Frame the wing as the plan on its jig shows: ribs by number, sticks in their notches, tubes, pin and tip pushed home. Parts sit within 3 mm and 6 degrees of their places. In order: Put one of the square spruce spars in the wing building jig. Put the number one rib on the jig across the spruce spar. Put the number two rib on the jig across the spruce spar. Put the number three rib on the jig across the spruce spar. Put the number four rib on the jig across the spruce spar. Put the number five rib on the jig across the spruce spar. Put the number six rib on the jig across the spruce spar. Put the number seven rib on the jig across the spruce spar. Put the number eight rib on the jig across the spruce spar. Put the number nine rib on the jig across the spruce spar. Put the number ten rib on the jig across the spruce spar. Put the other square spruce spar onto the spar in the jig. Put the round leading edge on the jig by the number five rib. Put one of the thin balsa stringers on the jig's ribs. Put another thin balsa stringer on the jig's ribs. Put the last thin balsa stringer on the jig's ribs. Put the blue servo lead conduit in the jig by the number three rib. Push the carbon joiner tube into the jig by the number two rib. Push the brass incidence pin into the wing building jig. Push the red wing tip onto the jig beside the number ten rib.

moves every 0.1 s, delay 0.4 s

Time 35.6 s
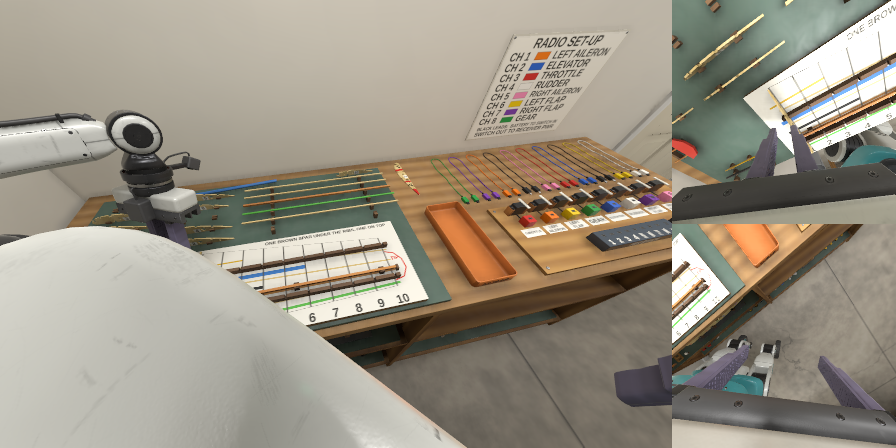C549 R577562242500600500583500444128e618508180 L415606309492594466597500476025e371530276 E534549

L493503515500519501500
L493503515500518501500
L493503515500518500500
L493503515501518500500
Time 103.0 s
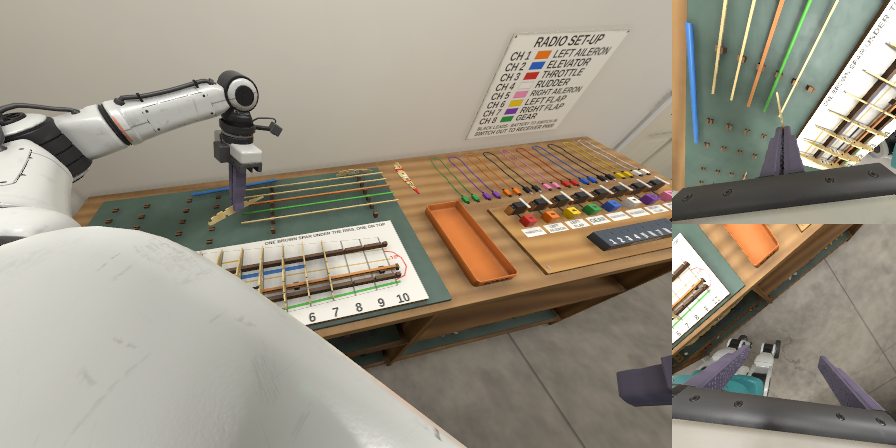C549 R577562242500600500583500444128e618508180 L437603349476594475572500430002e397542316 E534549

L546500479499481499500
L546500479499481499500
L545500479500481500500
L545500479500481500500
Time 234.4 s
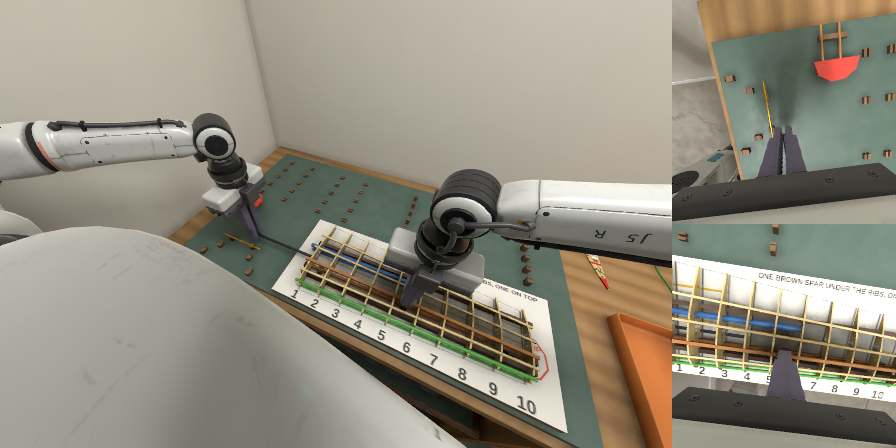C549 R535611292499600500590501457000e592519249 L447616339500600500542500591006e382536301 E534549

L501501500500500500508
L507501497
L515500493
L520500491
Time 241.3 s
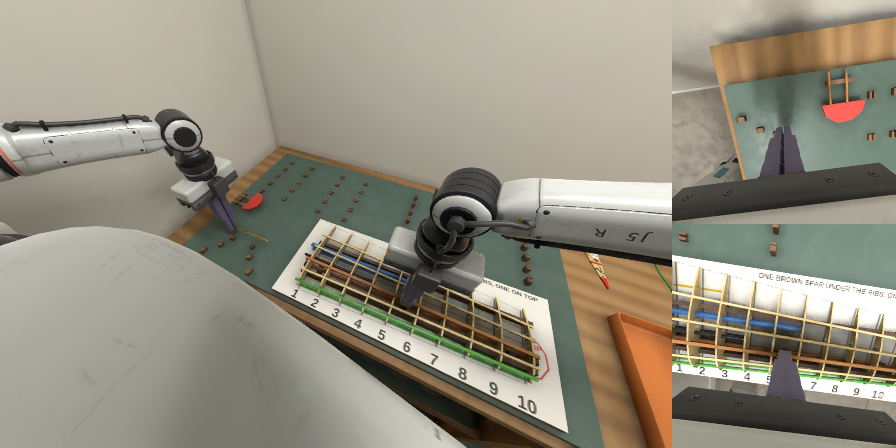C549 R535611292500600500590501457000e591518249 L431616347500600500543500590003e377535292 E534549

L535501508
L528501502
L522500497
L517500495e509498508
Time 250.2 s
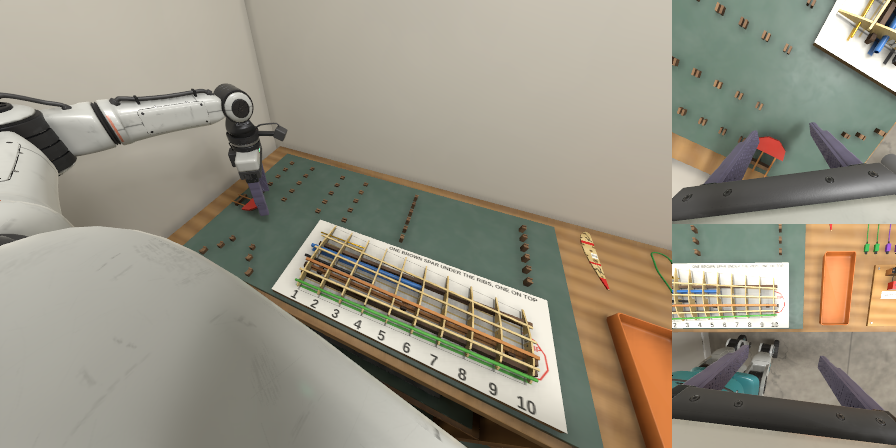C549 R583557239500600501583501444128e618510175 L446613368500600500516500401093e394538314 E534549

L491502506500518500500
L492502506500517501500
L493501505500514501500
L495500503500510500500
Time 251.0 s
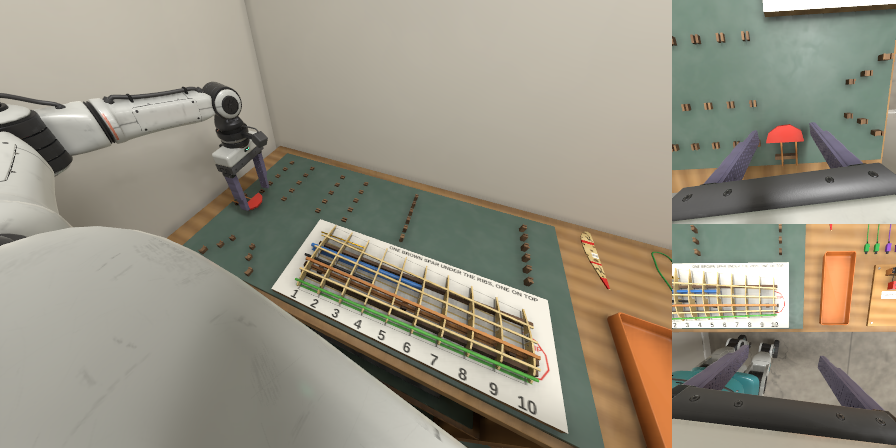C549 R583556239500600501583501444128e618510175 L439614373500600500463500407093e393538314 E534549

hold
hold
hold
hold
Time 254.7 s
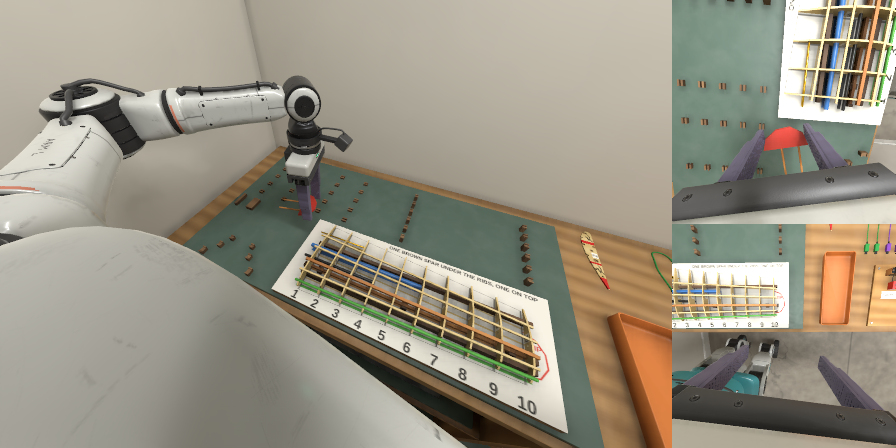C549 R583557239500600501583501444128e618510175 L485606353499600500480500402071e413538327 E534549

L547500480500493499500
L547500480500493499500e544498504
L547500480500493499500
L547500480500494500500
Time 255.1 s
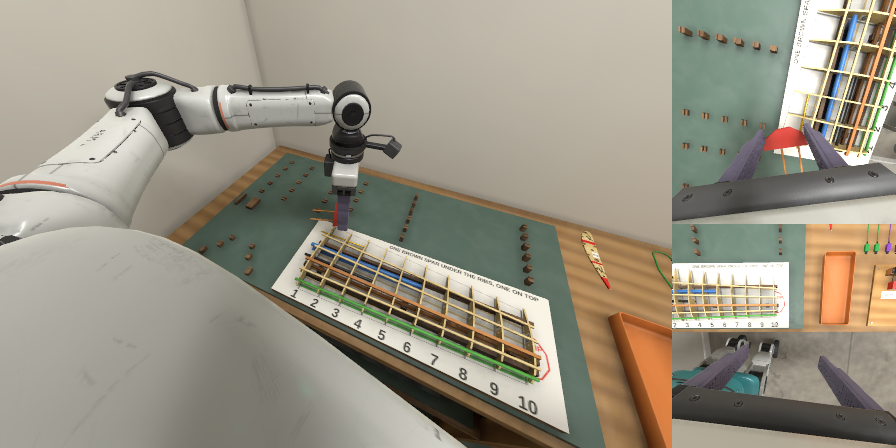C549 R583556239500600501583501444128e618510175 L507605343499600500490500401071e430537333 E534549

L547499480500494500500
L547500480500493499500
L547500481500493499500
L543500482501494499500e541497486
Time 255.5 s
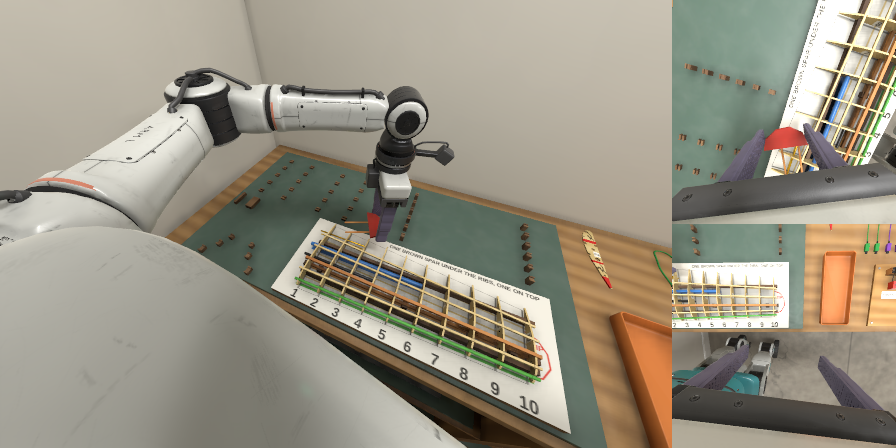C549 R583555239500600501583501444128e618510175 L528605335499600500501500400071e450536334 E534549

L538500484501495499500
L529500488500496499500
L521500491500497499500
L512500495
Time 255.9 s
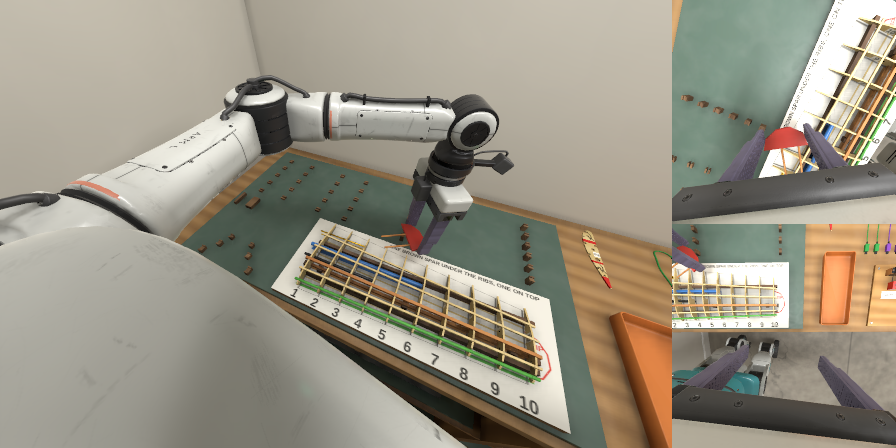C549 R583555239500600501583501444128e618510175 L548605326499600500511500401071e472537330 E534549

L505500498
hold
hold
hold
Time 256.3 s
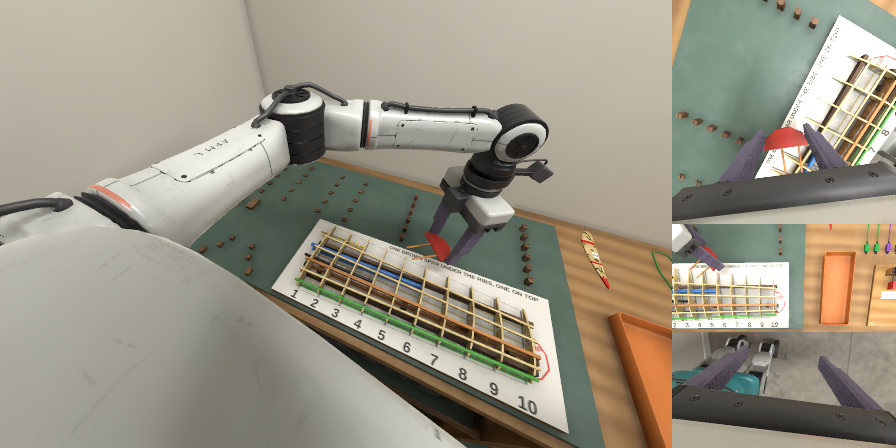C549 R583556239500600501583501444128e618510175 L560605321500600500517500401071e485537324 E534549

B500500493
B500500481
B500500468
L501500499 B500500457
R500500499 L501500499 B500500446
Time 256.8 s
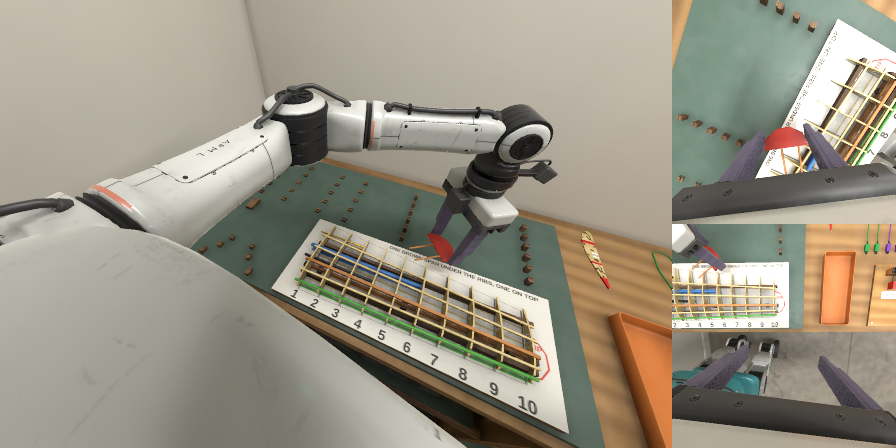C549 R583556239500600501583501444128e618510176 L561606320500600500517500401071e485537323 E534549

R500500499 L501500499 B500500438
B500500432
B500500428
R500500499 B500500426
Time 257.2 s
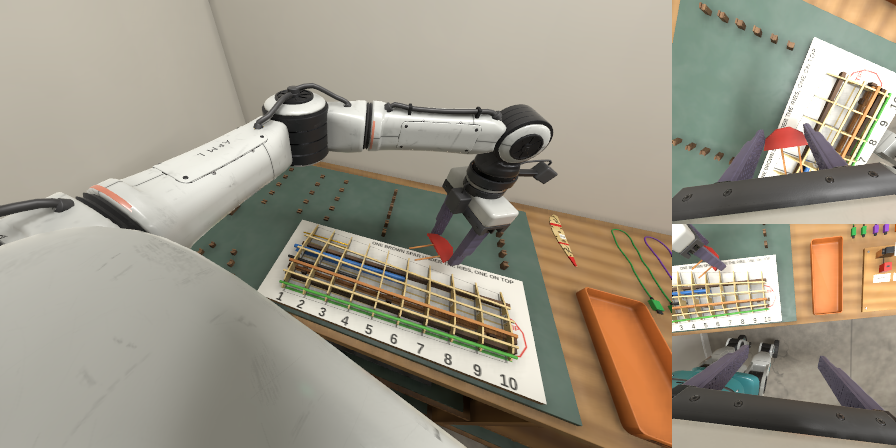C549 R583556239500600501583501444128e619510178 L561606320500600500517500401071e483538323 E534549

B500500427
B500500431
B500500436
B500500444
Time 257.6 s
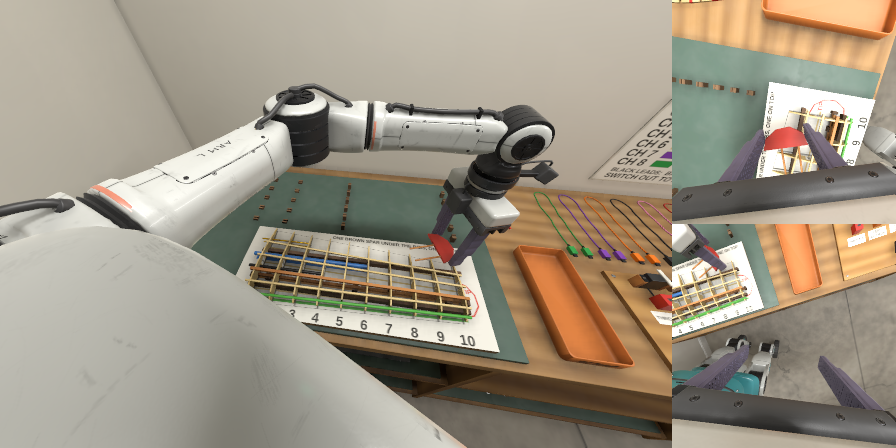C549 R583556239500600501583501444128e619510179 L561606320500600500517500401071e483538323 E534549

R500500501 B500500454
B500500466
B500500478
L499500501 B500500490
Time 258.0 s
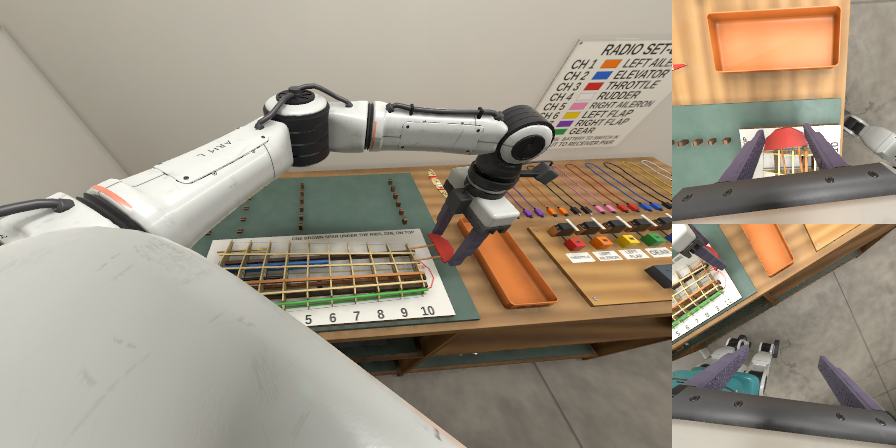C549 R583556238499600501583501444128e619510178 L561606320500600500517501401071e484538323 E534549

R499500501
hold
hold
L500500500
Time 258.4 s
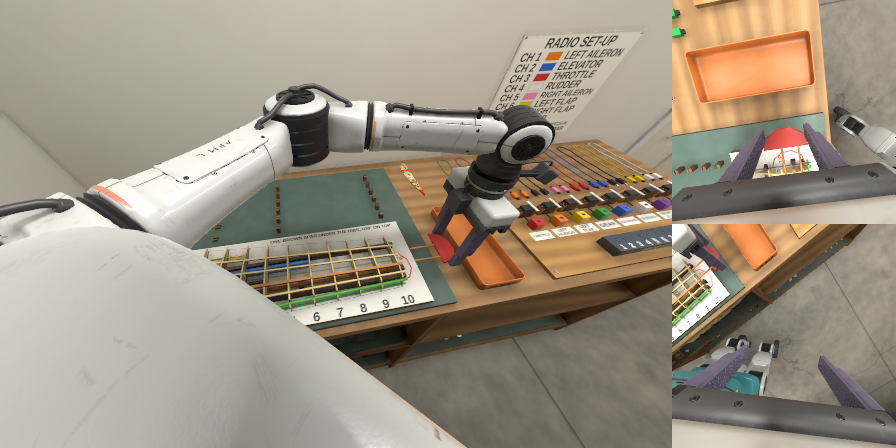C549 R583556239499600501583501444128e618510176 L561606320500600501517501401071e486537323 E534549

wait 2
L499509501
L498519501500499500500
L496524502
L494522502
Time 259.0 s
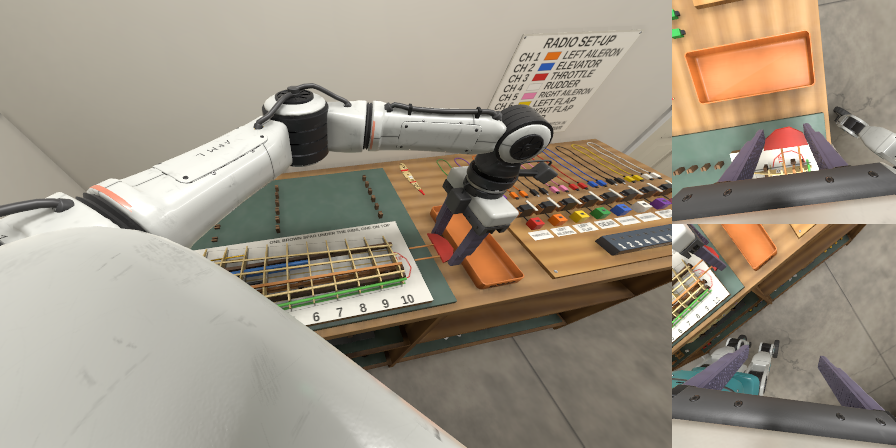C549 R583556239500600501583501444128e618510175 L561606320500600500517500401071e486538323 E534549

L491515500
L490506499500499500500
L493502499
L497501499500500500500
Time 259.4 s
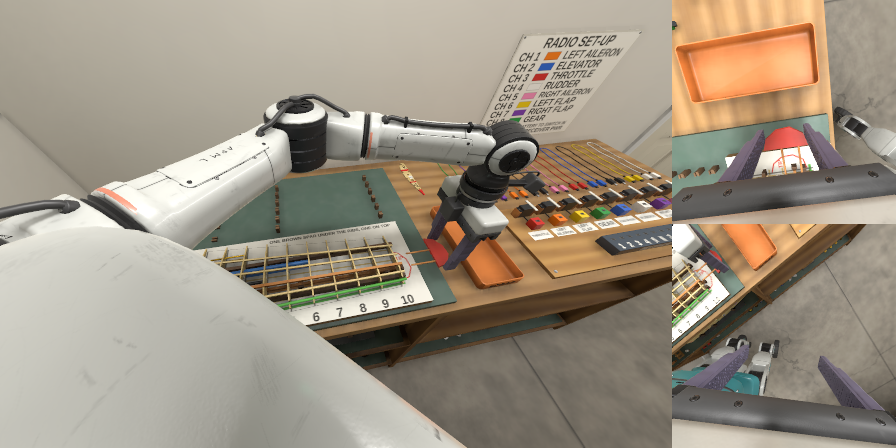C549 R583556239500600501583501444128e618510175 L560612321500600500518500402071e485541324 E534549

hold
hold
L500499500
hold
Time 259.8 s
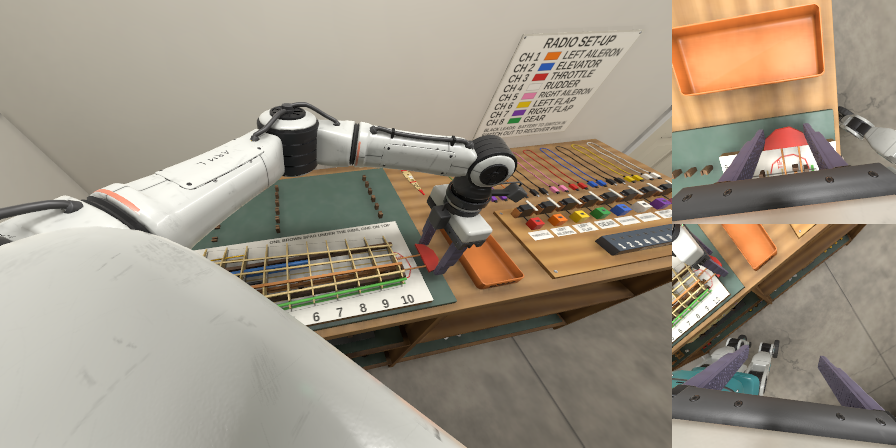C549 R583556239500600501583501444128e618510175 L556616321500600500518500402071e481543325 E534549

hold
hold
hold
L499499500
L497499500
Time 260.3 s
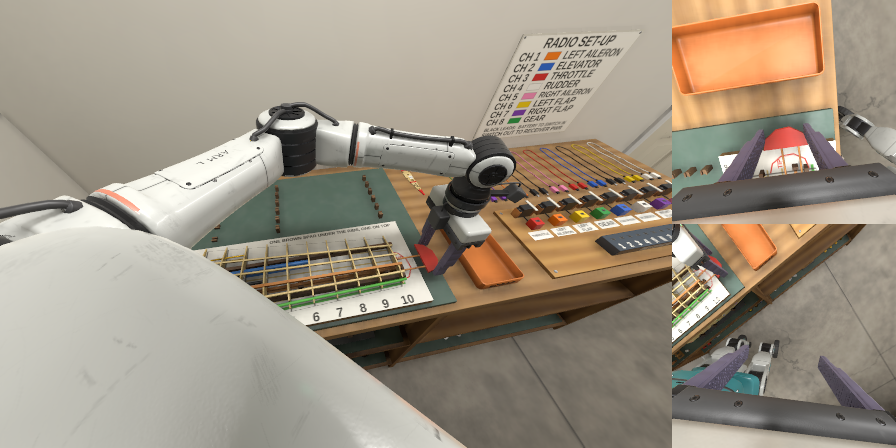C549 R583556239500600501583501444128e618510175 L556616321500600500518500402071e481543326 E534549

L496499499
L495500499
L495500500
L496500500
hold
L500500499
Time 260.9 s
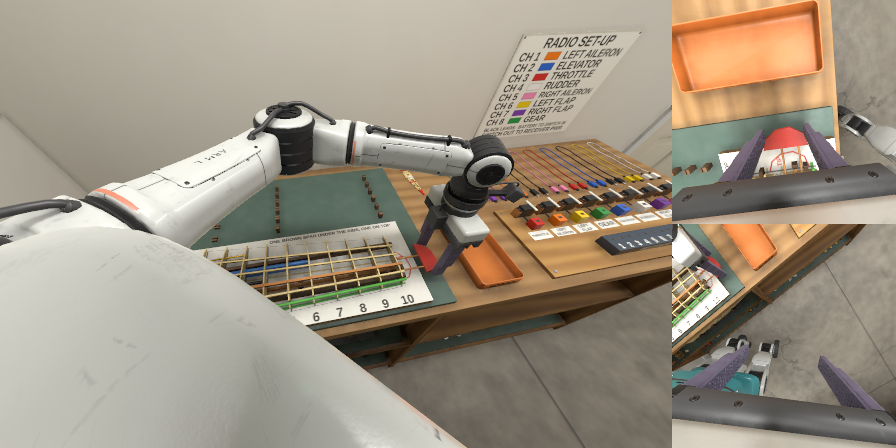C549 R583556239500600501583501444128e618510175 L555616320500600501518501402071e480543326 E534549

hold
hold
hold
L492500499
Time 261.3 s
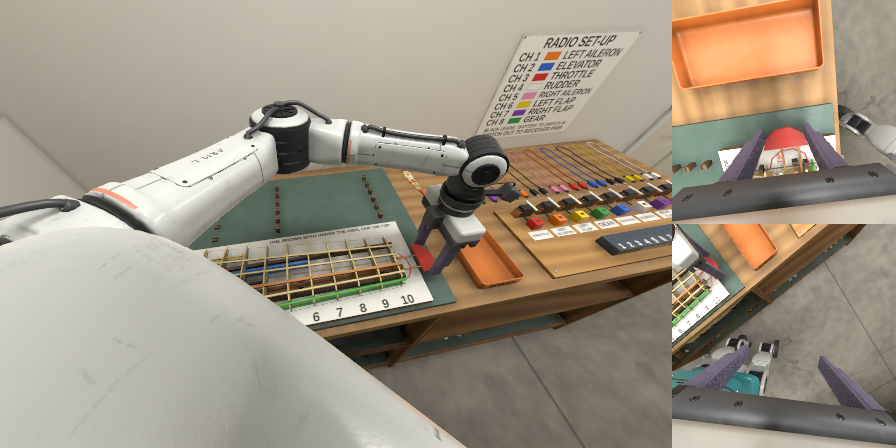C549 R583556239500600501583501444128e618510175 L553616320500600501518500402071e479543327 E534549

L484500497
L479500496
L478500496e482498507
L481501497e483496506
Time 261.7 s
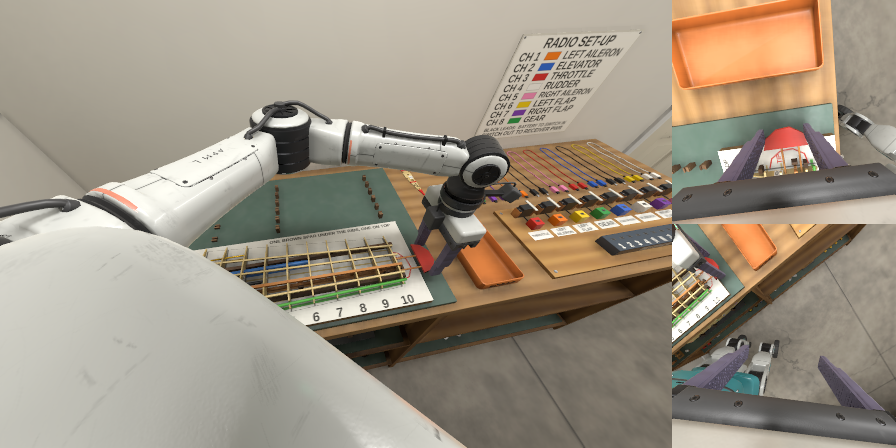C549 R583556239500600501583501444128e618510175 L553616320500600501518500402071e479543327 E534549

L485500497
L490500498
hold
hold
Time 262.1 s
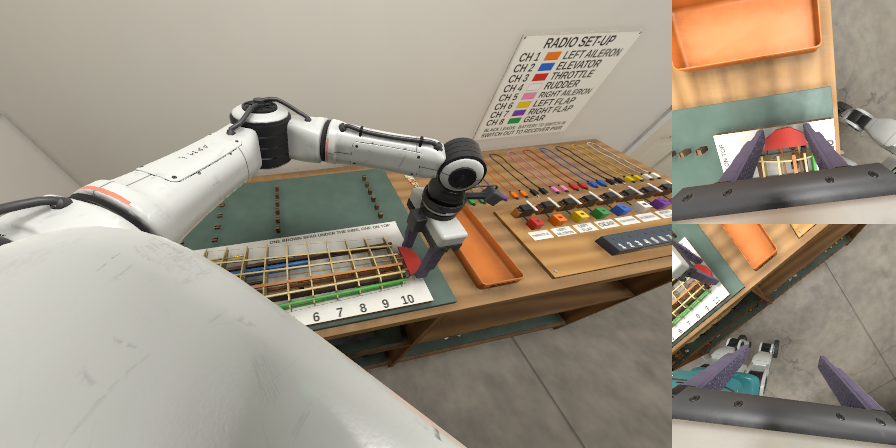C549 R583556239500600501583501444128e618510175 L544616318501600501518501402071e471543330 E534549

hold
L499500499
L499500500500500500514
L499500500
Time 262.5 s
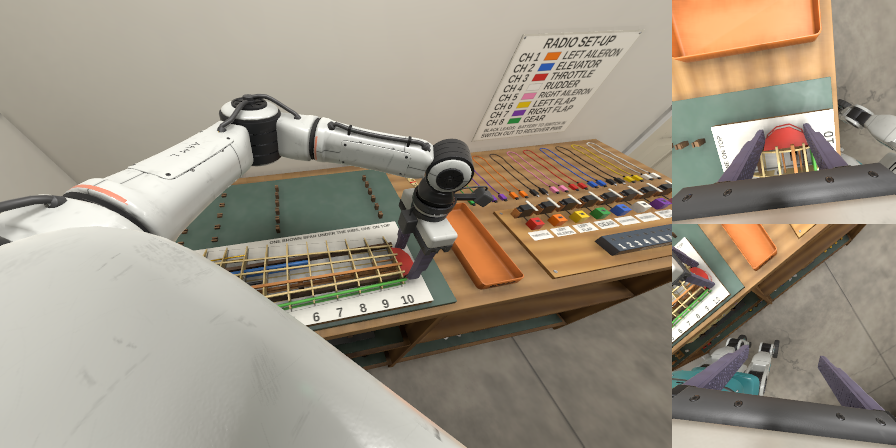C549 R583556239500600501583501444128e618510175 L541616318500600501518500402071e467543331 E534549

hold
hold
L501500501
L509496502
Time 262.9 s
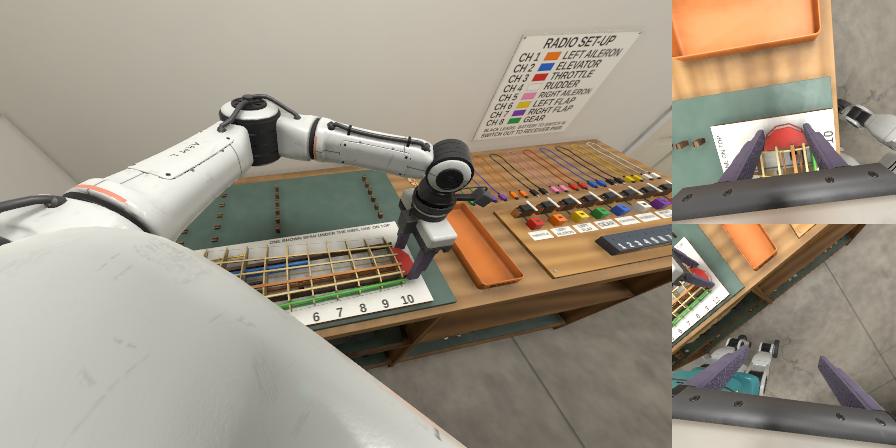C549 R583556239500600501583501444128e618510175 L541616318500600501518500402071e467543331 E534549

L516488502
L512472502
L503458500500500500540
L495454491500500500540
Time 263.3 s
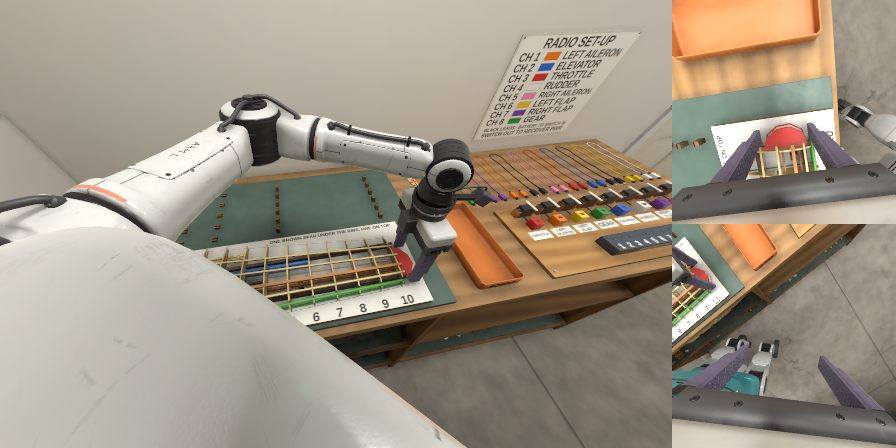C549 R583556239500600501583501444128e618510175 L541616318500600500518500402085e467543331 E534549

L488456482500500500540
L485459477500500500540e493476501
L484461476500500500540
L484465477500500500529
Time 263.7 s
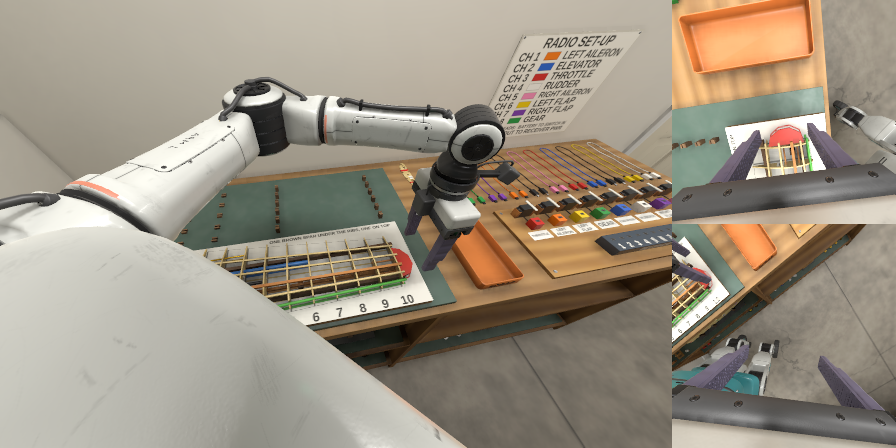C549 R583556239500600501583501444128e618510175 L545602318500600500518500402085e471538330 E534549

L486470479
L490476484499500501500
L493483489
L496491494
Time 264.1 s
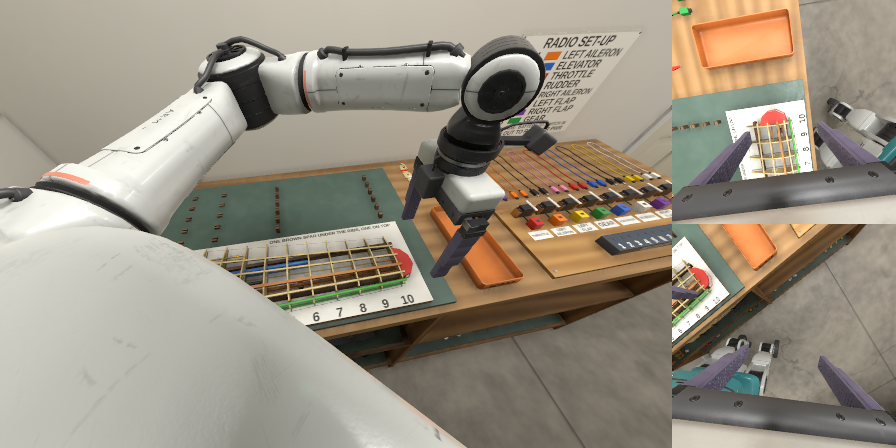C549 R583556239499600501583501444128e618510175 L538584308501600501518501402125e467528331 E534549

L498497497
L500499499
hold
L500500500
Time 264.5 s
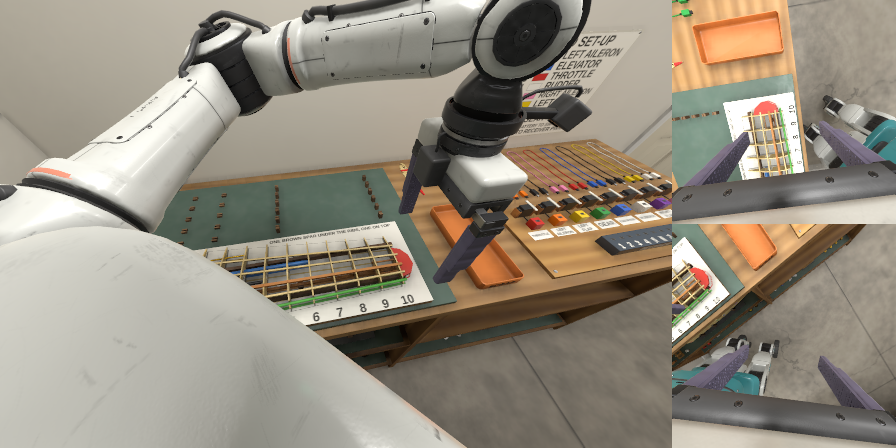C549 R583556239500600501583501444128e618510175 L534574302500600501518501402128e466522330 E534549

hold
hold
hold
hold
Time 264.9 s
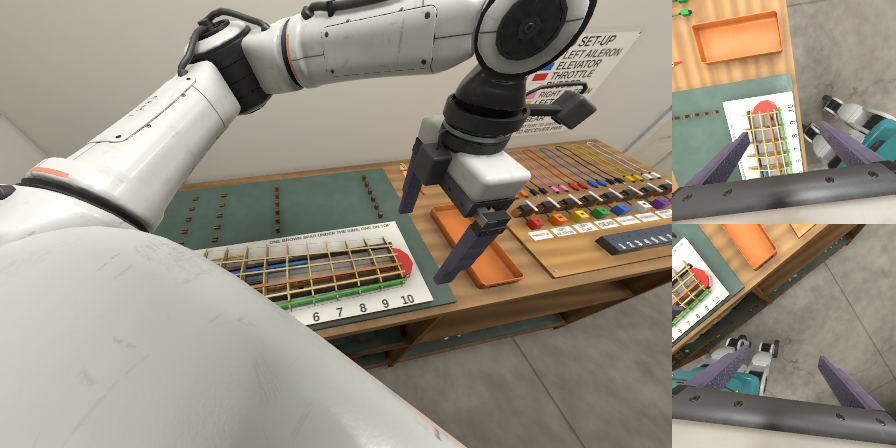C549 R583556239500600501583501444128e618510175 L534574301500600500518500402128e466522330 E534549

hold
hold
hold
hold
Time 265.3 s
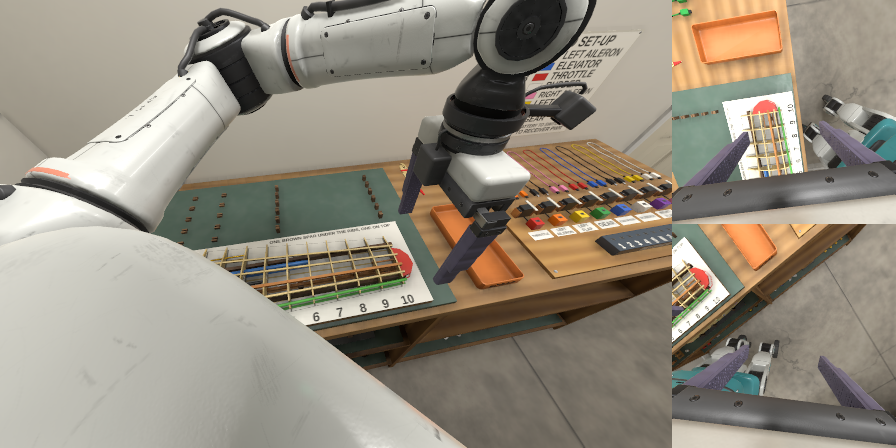C549 R583556239500600501583501444128e618510175 L534574301500600500518500402128e466522330 E534549

hold
hold
hold
hold
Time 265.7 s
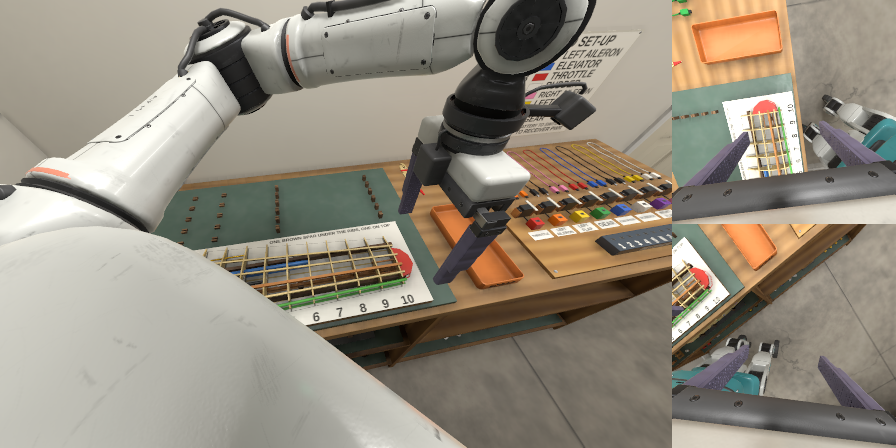C549 R583556239500600501583501444128e618510175 L534574301500600500518500402128e466522330 E534549

done
